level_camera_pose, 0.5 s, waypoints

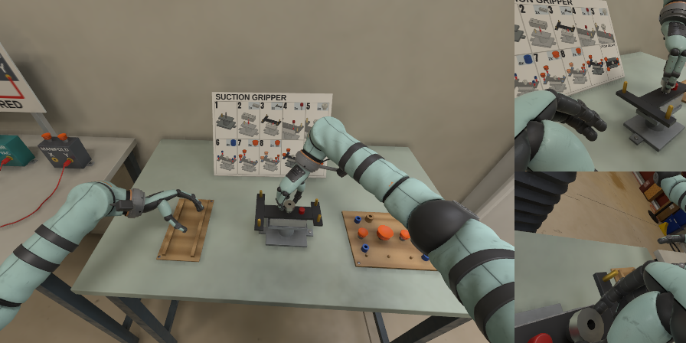R 84 496 406, 0 100 0, -86 0 -51, 18, tips 12 18 104, 13 61 105, 5 37 62. L -161 477 349, 70 64 -30, -39 0 -92, 55, tips 12 -6 105, 18 -73 106, 3 -73 106. Base. Camera 627, 0 68 73, 100 0 0
R521624352500600500414500449018t500500500i500500500m500500500 L460619337570564470461500408055t500500500i500500500m500500500 B500500500

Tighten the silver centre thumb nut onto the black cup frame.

R522624351501600500414500551000t505538484i506463483m500500497 L460619337570565470461500408055
